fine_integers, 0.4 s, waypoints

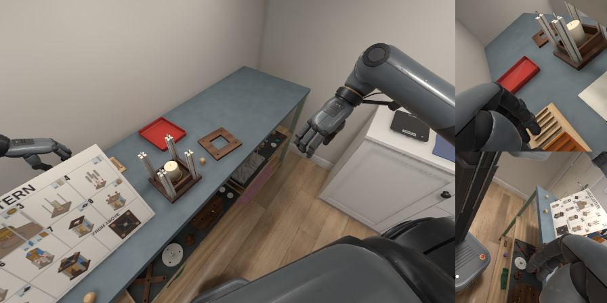R 370 -401 243, -1 0 -100, -17 99 0, 64, tips 17 6 124, 27 87 125, 6 87 125, -16 87 121. L 655 368 147, 0 -1 -100, -43 90 0, 15, tips 17 -31 123, 25 -63 125, 6 -62 124, -14 -63 121. Base. Camera 124 -27 641, 61 -23 -76, -35 -94 0
37032,-40103,24280,2653,-31227,-68,6375,1661,636,12364,2718,8652,12492,560,8672,12475,-1615,8670,12129,65476,36802,14704,6927,-30596,80,1540,1720,-3086,12326,2496,-6307,12473,560,-6246,12430,-1402,-6319,12130,0,0,0

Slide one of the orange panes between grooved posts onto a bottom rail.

36960,-40111,24307,2655,-31232,-67,6406,1676,575,12364,2739,8618,12493,560,8638,12477,-1595,8644,12125,65207,36886,11315,6950,-30634,-41,1540,1714,-3042,12324,2505,-6300,12474,560,-6251,12427,-1368,-6319,12132,0,0,0
